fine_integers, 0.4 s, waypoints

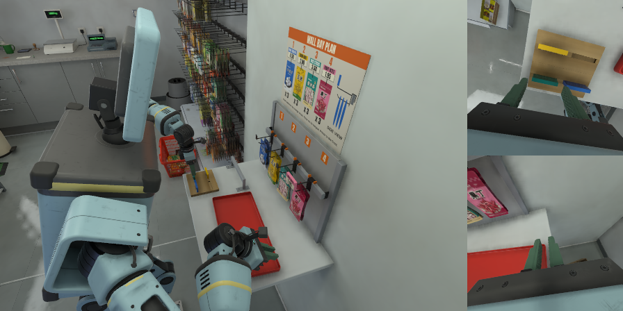R 449 -236 971, 76 0 -64, 0 -100 1, 14. L 291 366 879, 8 0 -100, 1 -100 0, 68. Base. Camera 207 -622 1674, 24 77 -59, 96 -29 0
44902,-23601,97092,28448,98,13231,1429,29054,36555,87877,-31349,-154,-1248,6834,0,0,0

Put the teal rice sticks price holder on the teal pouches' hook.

44916,-23592,97083,28449,99,13228,1445,29194,36594,83496,-31413,-61,-1223,6834,17,1,-3
